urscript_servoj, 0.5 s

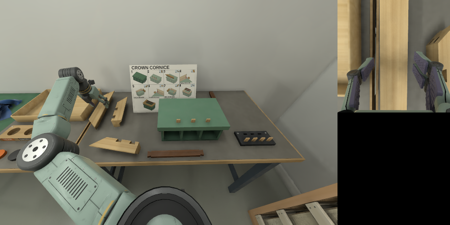R joints -63 90 76 56 95 83 10, 847 382 875, 32 -2 -95, -5 -100 0, 78. Torso joints 616. Base. Camera 238 -7 1350, 72 -6 -69, -8 -100 0
servoj([-1.0945, 1.5696, 1.3309, 0.9764, 1.6502, 1.4461, 0.1748])
rq_move(89)
set_torso([0.616])
set_base([0.000, 0.000, 0.0000])

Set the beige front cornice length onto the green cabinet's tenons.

servoj([-1.0900, 1.5445, 1.3462, 0.9732, 1.6623, 1.4181, 0.1772])
set_base([0.000, 0.000, -0.0001])
